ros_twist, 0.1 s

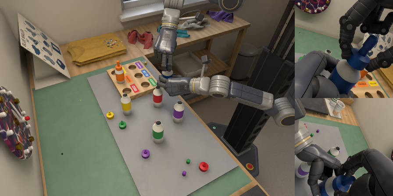R 447 -119 259, 0 0 -100, 68 74 0, 24, tips 14 27 124, 24 65 125, 6 66 125, -10 43 56, -22 42 51. L 447 -139 182, -2 -92 -39, -100 4 -4, 18, tips 15 -29 123, 24 -60 125, 6 -62 124, -10 -43 56, -22 -42 51. Base. Camera 805 423 731, -31 -63 -71, -89 45 -1

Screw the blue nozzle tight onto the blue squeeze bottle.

right_twist: {linear: {x: 0.000, y: 0.000, z: 0.000}, angular: {x: -0.04, y: 0.05, z: -1.27}}
right_gripper: {position: 0.009}
right_thumb: {thumb_x: 0.000, thumb_y: 0.000, thumb_z: 0.000}
right_index: {index_x: 0.000, index_y: 0.000, index_z: 0.000}
right_middle: {middle_x: 0.000, middle_y: 0.000, middle_z: 0.000}
right_ring: {ring_x: 0.000, ring_y: 0.000, ring_z: 0.000}
right_little: {little_x: 0.000, little_y: 0.000, little_z: 0.000}
left_twist: {linear: {x: 0.000, y: 0.000, z: 0.000}, angular: {x: 0.00, y: -0.03, z: 0.69}}
left_gripper: {position: 0.003}
left_thumb: {thumb_x: 0.000, thumb_y: 0.000, thumb_z: 0.000}
left_index: {index_x: 0.000, index_y: 0.000, index_z: 0.000}
left_middle: {middle_x: 0.000, middle_y: 0.000, middle_z: 0.000}
left_ring: {ring_x: 0.000, ring_y: 0.000, ring_z: 0.000}
left_little: {little_x: 0.000, little_y: 0.000, little_z: 0.000}
cmd_vel: {linear: {x: 0.000, y: 0.000}, angular: {z: 0.00}}
